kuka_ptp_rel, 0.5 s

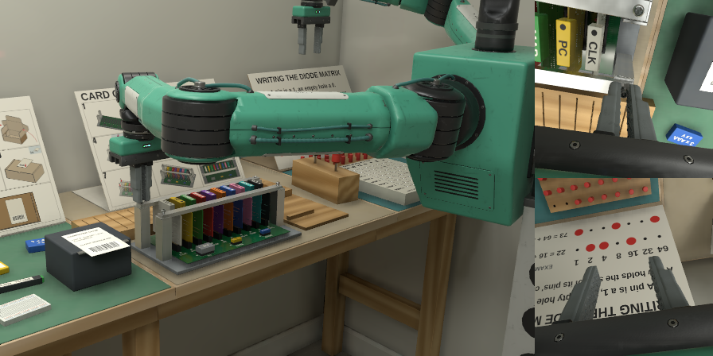R joints 122 41 -112 68 -68 100 -143, 684 -362 347, -1 0 -100, 21 98 -1, 50. L joints 97 63 -98 98 -87 87 -158, 588 404 121, 0 0 -100, 22 98 0, 8. Torso joints 566. Base. Camera -332 1298 549, 54 -79 -29, -82 -58 3

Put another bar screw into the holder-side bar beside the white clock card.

R: PTP_REL {A1 -0.01, A2 -0.05, A3 0.00, A4 -0.01, A5 0.00, A6 0.00, A7 0.03}
L: PTP_REL {A1 -0.72, A2 0.35, A3 -0.08, A4 0.39, A5 -0.56, A6 -1.28, A7 0.07}
L: GRIP(0.0)
